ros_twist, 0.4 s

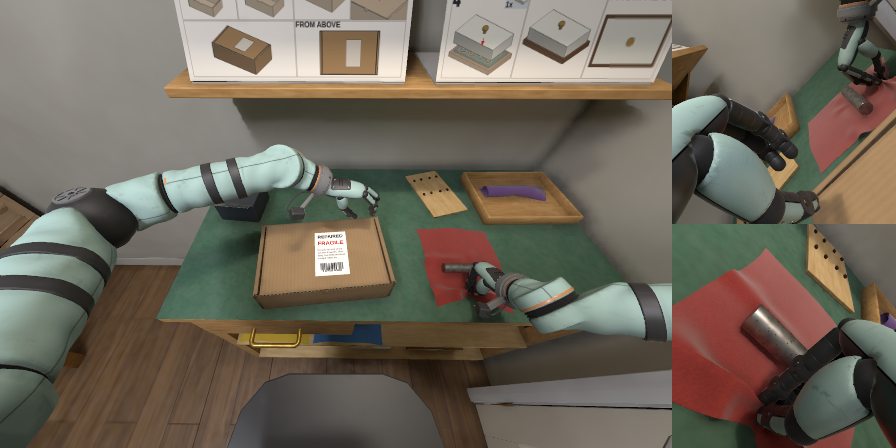R 373 -327 14, 3 0 -100, 100 -7 3, 0, tips 12 27 104, 18 36 103, 4 37 104. L 495 -62 144, 2 -39 -92, -3 92 -39, 29, tips 12 -19 104, 18 -60 105, 3 -60 105. Base. Head 0 43. Camera 154 -1 538, 62 0 -79, 0 -100 0

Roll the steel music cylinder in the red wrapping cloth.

right_twist: {linear: {x: 0.003, y: -0.002, z: 0.001}, angular: {x: 0.00, y: 0.00, z: 0.00}}
right_gripper: {position: 0.000}
right_thumb: {thumb_x: 0.000, thumb_y: 0.000, thumb_z: 0.000}
right_index: {index_x: 0.000, index_y: 0.000, index_z: 0.000}
right_middle: {middle_x: 0.000, middle_y: 0.000, middle_z: 0.000}
left_twist: {linear: {x: 0.000, y: 0.000, z: 0.000}, angular: {x: 0.00, y: 0.00, z: 0.00}}
left_gripper: {position: 0.029}
left_thumb: {thumb_x: 0.000, thumb_y: 0.000, thumb_z: 0.000}
left_index: {index_x: 0.000, index_y: 0.000, index_z: 0.000}
left_middle: {middle_x: 0.000, middle_y: 0.000, middle_z: 0.000}
cmd_vel: {linear: {x: 0.000, y: 0.000}, angular: {z: 0.000}}
head: {pan: 0.00, tilt: 0.00}
